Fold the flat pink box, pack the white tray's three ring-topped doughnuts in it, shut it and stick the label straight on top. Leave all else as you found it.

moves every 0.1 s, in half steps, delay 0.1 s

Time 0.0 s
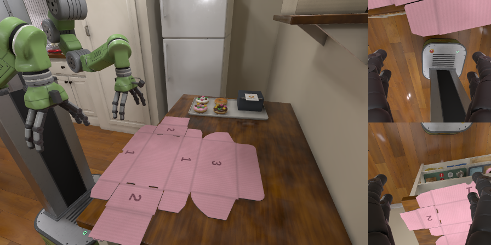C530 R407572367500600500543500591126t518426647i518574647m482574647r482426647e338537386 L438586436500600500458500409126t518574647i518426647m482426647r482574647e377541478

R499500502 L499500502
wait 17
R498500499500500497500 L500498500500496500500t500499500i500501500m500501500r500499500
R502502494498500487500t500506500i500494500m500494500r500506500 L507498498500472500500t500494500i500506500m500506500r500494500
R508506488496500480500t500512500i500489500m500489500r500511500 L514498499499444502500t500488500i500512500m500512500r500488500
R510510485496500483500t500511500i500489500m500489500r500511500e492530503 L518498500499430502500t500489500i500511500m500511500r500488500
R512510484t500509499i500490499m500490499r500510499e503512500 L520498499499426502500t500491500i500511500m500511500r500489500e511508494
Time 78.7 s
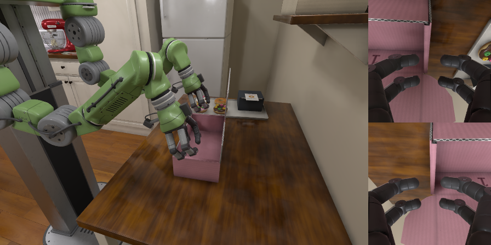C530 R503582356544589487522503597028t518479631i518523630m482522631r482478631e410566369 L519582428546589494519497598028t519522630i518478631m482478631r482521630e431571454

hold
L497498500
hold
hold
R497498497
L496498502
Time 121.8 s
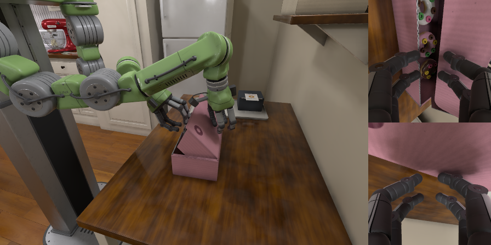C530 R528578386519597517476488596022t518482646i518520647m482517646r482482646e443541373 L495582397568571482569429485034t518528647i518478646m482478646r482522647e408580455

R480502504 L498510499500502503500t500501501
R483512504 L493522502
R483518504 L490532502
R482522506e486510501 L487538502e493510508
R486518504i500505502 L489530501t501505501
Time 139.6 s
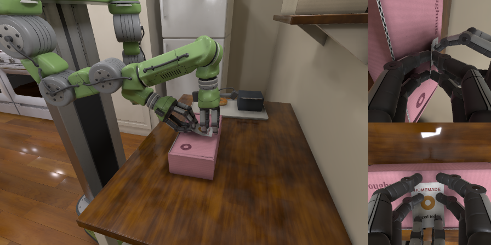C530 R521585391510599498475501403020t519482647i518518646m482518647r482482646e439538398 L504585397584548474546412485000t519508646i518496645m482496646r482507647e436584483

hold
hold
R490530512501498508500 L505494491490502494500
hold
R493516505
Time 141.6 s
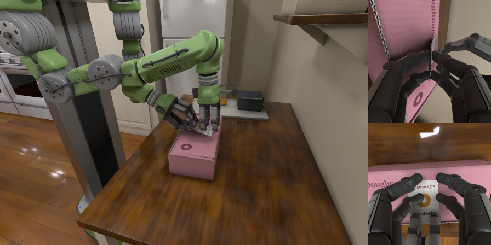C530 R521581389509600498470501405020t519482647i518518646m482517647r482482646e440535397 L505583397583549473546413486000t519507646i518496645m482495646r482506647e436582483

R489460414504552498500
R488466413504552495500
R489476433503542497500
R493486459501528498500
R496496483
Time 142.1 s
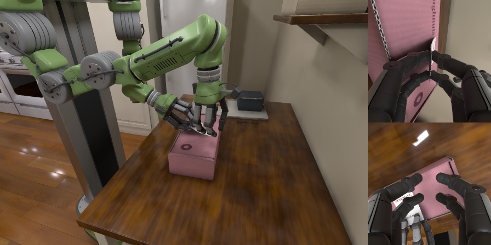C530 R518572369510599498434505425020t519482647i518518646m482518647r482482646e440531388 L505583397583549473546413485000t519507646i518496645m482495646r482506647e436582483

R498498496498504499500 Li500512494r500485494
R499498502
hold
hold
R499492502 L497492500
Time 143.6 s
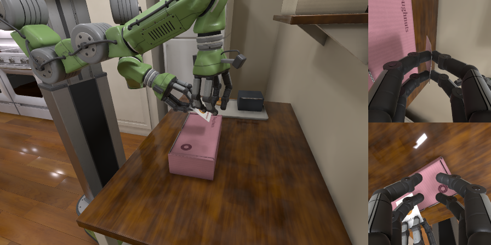C530 R518552366510599497430505429020t519482647i518518646m482518647r482482646e440512387 L505563397583549473546413485000t519507646i518496645m482494646r482506647e437564482

R499454502e501454498 L497456500e500456500
R497456500e501456498 L497456500e500456500
R497454500e501456498 L499454502e500456500
R497454500e501456498 L499454502e500456500
R499458502e501458498 L499458502e500456500
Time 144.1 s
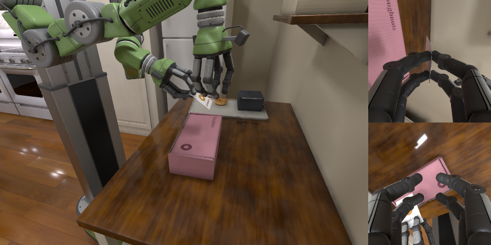C530 R518540366510599497430505429020t519482647i518518646m482518647r482482646e440500387 L505552397583549473546413485000t519507646i518496645m482494646r482506647e437553483

R497470503e501466498 L497470500e499460504
R497484503 L497484500e500476503
hold
hold
hold
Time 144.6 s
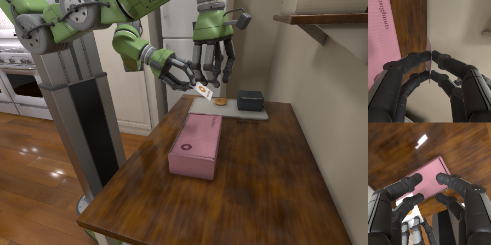C530 R518534367510599497430505429020t519482647i518518646m482518647r482482646e440494387 L505546397583549473546413485000t519507646i518496645m482494646r482506647e436545483

hold
R497546500 L498534499498500499500
R497594500 L500570497
R498624499502500501500 L498590496496500499500
R501618498 L500586494
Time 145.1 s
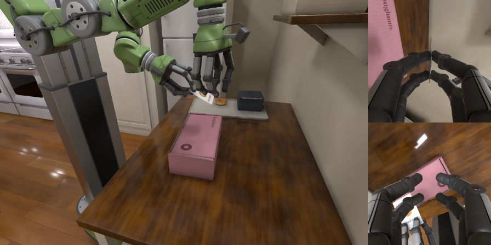C530 R518544366510599497430505429020t519482647i518518646m482517647r482482646e439499387 L505553397584548473546412486000t519507646i518496645m482494646r482506647e436546485

R500620500501498498500 L498588496496502499500
R497612500 L500582497
R497570500 L498552499
L497518500
hold
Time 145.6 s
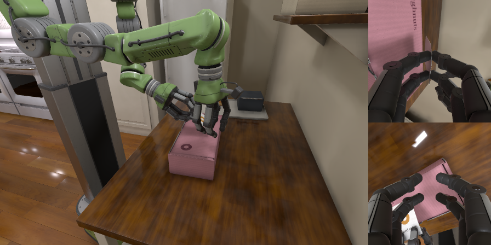C530 R519571366509600498431505428020t519482647i518518646m482518647r482482646e438513387 L506573395584547472545412488000t519507646i518496645m482494646r482506647e435549488

hold
hold
hold
L500514500
R498502509500496500500 L500528500
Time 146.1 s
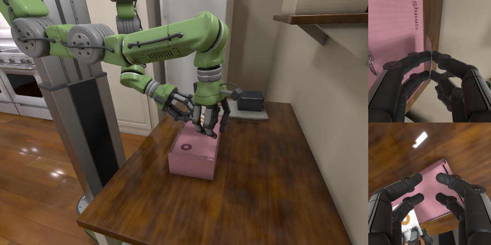C530 R519571366510599498431506428020t519482647i518518646m482518647r482482646e438514387 L505573396584547471545412488000t519507646i518496645m482494646r482506647e435549488

R503510552497470503500 L499534502
R507522599495444506500 L496532502t500493497i500513493r500486493
R508538623493430505500 L495524503
R505552617496432502500 L495518503
R500552574497456500500 L497512503
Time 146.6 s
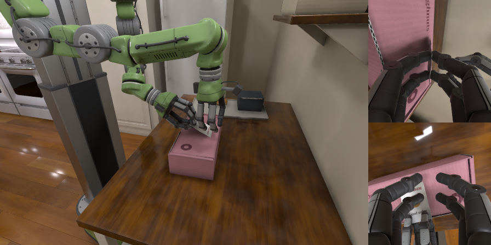C530 R520576382508600498457501410020t519482647i518518646m482518647r482482646e439515394 L505581395584547471545412488000t519508646i518496645m482494646r482506647e435550489

R498544527 L498506499
R497534500501498498500
R498530496
R498522499 L501498498
R496524499 L507498498
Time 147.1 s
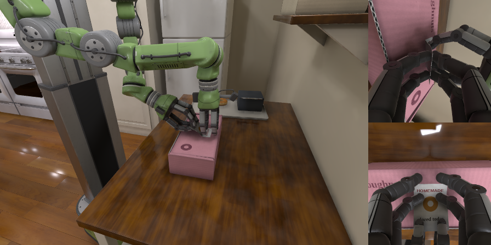C530 R521587392508600498476500403020t519482647i518518646m482517646r482483646e439518398 L505583396584547471545412488000t519508646i518496645m482494646r482506647e435550489

R496526499m500501501
Rr500498502
Rm500501502
Rr500498503
Lt500495498i500510495m500510495r500489495
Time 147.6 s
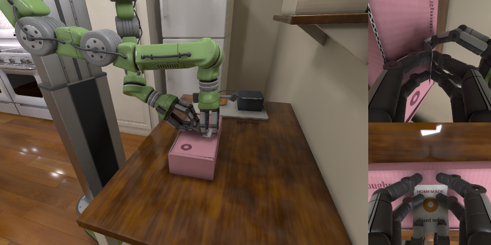C530 R521587392508600498476500403020t519482647i518518646m482518645r482483645e440518398 L506583396584547471545412488000t519508646i518496645m482495646r482506647e435550488

Rr500497503 Lt500498499i500503498m500504498r500496498
Rm500501503 L503498497t500501500i500499500m500499500r500501500
Rr500496503 Lt500501500i500499500r500501500
Lt500502500i500499500m500498500r500502500
Rr500496503 Lt500502500i500498500m500497500r500502500
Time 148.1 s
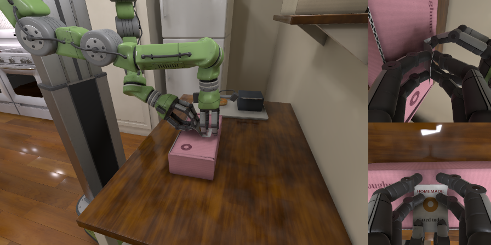C530 R521587392508600498476500403020t519482647i518518646m482517646r482483646e440518398 L506582396584547471545412488000t519509647i518494645m482494646r482508648e435550488

Rm500502503r500495503 Lt500505500i500494500m500493500r500507500
Lt500506500i500492501m500490501r500508500
R496526499m500503502 Lt500504500i500493501m500490501r500506499
Rm500503502 Li500495501m500491501
Rr500494502
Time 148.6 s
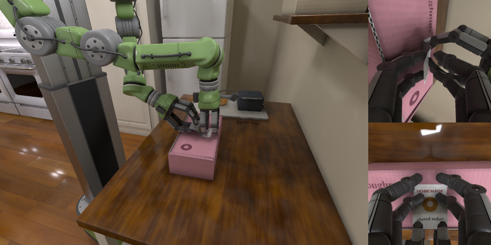C530 R521587392508600498476500403020t519482647i518518646m482517646r482483647e440518398 L506582396584547471545412488013t519515647i518487646m482485646r482515647e435550488

Rm500504502 L501500498
L500500500
Rr500494503 L497500500m500500501
L497500500m500501500
Rm500505503r500493503 L496500502m500502500
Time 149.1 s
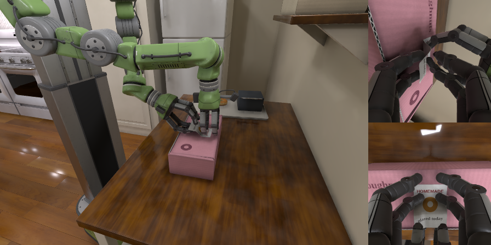C530 R521587392508600499476500403020t519482647i518518646m482517646r482483646e440518398 L506582396584547471545412488015t519516647i518484646m482480647r482516646e435550488

L494500500m500503500
L493502502m500503500
L492502501m500504499
Rr500492503 L492500501m500505499
Rm500506503 L490498499
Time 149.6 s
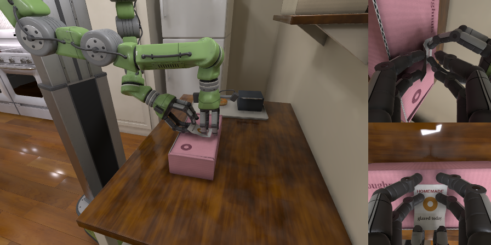C530 R521587392508600499476500403020t519482647i518518646m482517646r482483646e440518398 L504582396584547472545412488015t519516647i518484646m482481648r482516646e435550489

L490498499m500505498
Rr500491503 L490498499
L489498498
L489498498m500504497
Rm500506504 L487498497
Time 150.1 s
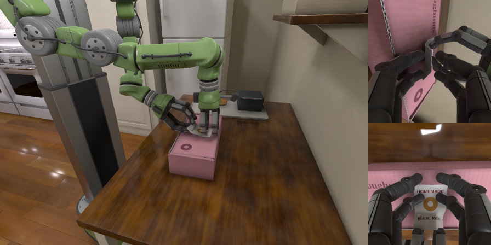C530 R521587392507600498476500403020t519482647i518518646m482517646r482483646e440518398 L503583397584546472545411488015t519516647i518484646m482483648r482516646e435550490

Rr500490504 L486498498
Rm500507504 L482496500m500504497
L477496502i500498500
Rr500490503 L472498505m500499500
L472500508m500497501
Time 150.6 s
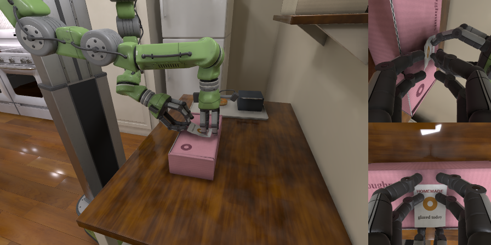C530 R521587392508600498476500403020t519482647i518518646m482517646r482483647e440518398 L499582397584546472545411488015t519516647i518484646m482487645r482516646e435550491

Rm500509503r500490503 L480498504
Lm500498501
hold
Rm500510503r500489503
Rm500510504 L503502500
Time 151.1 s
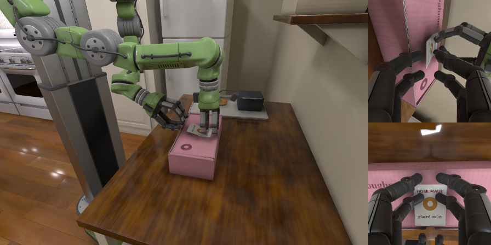C530 R521587392508600498476500403020t519482647i518518646m482517646r482483646e440518398 L495582398584547471545412488016t519516647i518484646m482484646r482516646e435550493

hold
L503504500
L506504500
Rm500511504r500488504
hold
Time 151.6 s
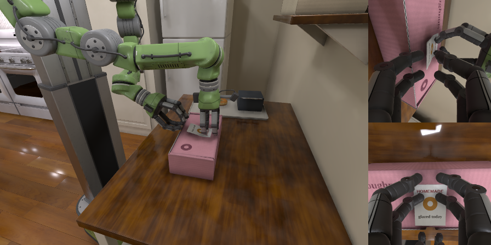C530 R521587392508600498476500403020t519482647i518518646m482517646r482483646e440518398 L495582398584547471545412488016t519516647i518484646m482484646r482516646e435550493

hold
R490488502500500503500m500512504 L524488549507496519500
R482458503502500507500 L546476597514490541500
R474462506502500507500m500505501r500495501 L561464619516484556500
R461492511502502507500m500494498r500507498 L567458613512480560500
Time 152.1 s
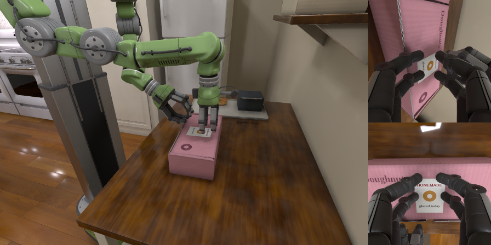C530 R519582392504600499476501403020t519482647i518518646m482527650r482472650e439516398 L502580411574563478562423485016t519516647i518483646m482484646r482516646e433548497

R467532508m500491497r500509497 L576454599506474563500
R485552503r500508497 L582454586505468565500
R497542497 L590456577506462563500
R500512497 L588458570507462559500
R493484499m500499500r500501500 L560472546506474539500
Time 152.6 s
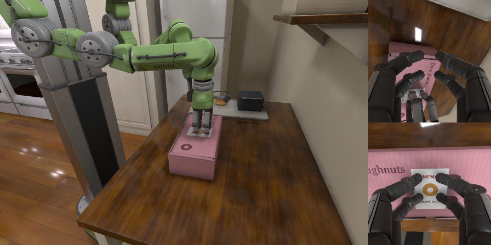C530 R514587393503600500475501403019t518482646i518517646m482518646r482481646e436519398 L521570435532595496595468503016t519516647i518483646m482484646r482516646e440542482

R486456501e489480501 L526488519e538480483
R471458506
R453490512
R458534509
R482552503
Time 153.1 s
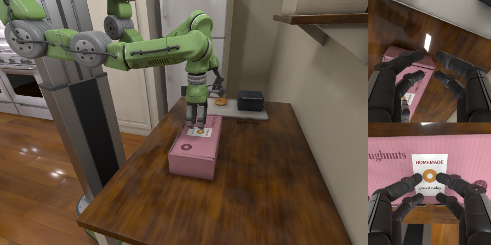C530 R508583395502600500475500403020t518482646i518518646m482518646r482482646e430518399 L526568440521598500597479510016t519516647i518483646m482484646r482516646e451536476

R498544499
hold
hold
Rm500501501
Rt500499501i500502502r500499501
hold
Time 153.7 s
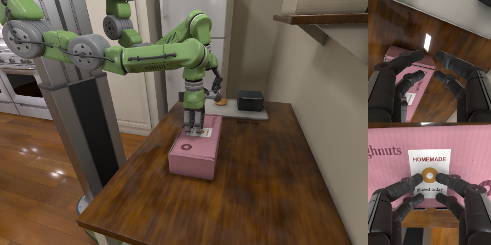C530 R507587395503600500475501403018t518483646i518517646m482517646r482483646e429521399 L525567440521598500597479510016t519516647i518483646m482484646r482516646e451536476

Rt500498501 L501498498
Ri500503502
Rm500502501
Rt501498501
Rr500498501
Ri500504502
R497492492500500497500t500497501
R493448484496502489500t500497502m500503502
R487422457496508483500t500499501m500501501
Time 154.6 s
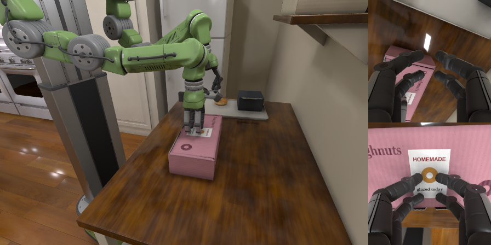C530 R507587395503600500475500403021t519482647i518518647m482518647r482482647e428521399 L526567440521598500597479510016t519516647i518483646m482484646r482516646e452536476

R477432419498516487500t500501500i500499500m500499500r500501500 L494496500
R468456390501520493500t500502499i500498499
R467468379502522494500m500499499
R471474377501524496500
R472474379501524496500
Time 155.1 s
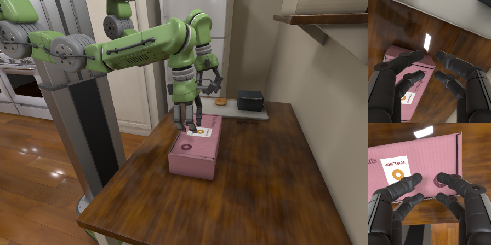C530 R502573374513599498463503407021t519482647i518519647m482518647r482482647e419520393 L525567440521598500597479510016t519516647i518483646m482484646r482516646e451536476

R472474379501522496500
R471472380501522496500
R475478407501518496500
R485488453500510497500
hold
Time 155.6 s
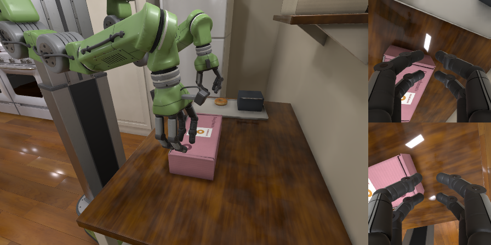C530 R496567344517599497445507416021t519482647i518518647m482518647r482482647e418518383 L526567439521598500597479510016t519516647i518483646m482484646r482516646e451536476

hold
hold
L499500502
hold
hold
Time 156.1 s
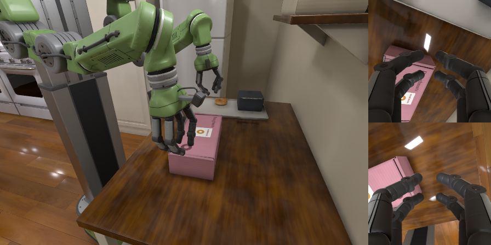C530 R495567343517598496444506417021t519482647i518518647m482518647r482482647e418518382 L526567439521598500597479510016t519516647i518483646m482484646r482516646e451536476

hold
hold
hold
hold
hold
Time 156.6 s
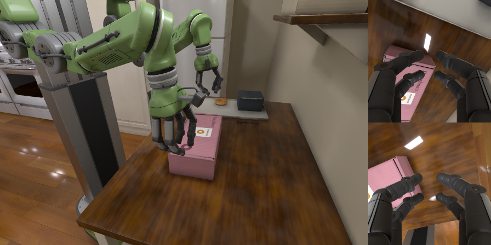C530 R495567343517598496444506417021t519482647i518518647m482518647r482482647e418518382 L526567439521598500597479510016t519516647i518483646m482484646r482516646e451536476

hold
hold
hold
hold
hold
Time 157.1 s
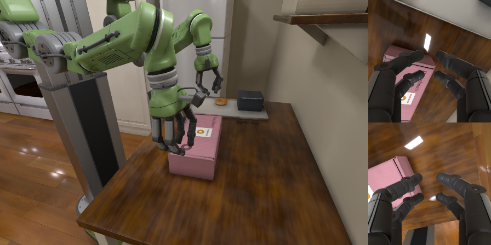C530 R495567343517598496444506417021t519482647i518518647m482518647r482482647e418518382 L526567439521598500597479510016t519516647i518483646m482484646r482516646e451536476

done
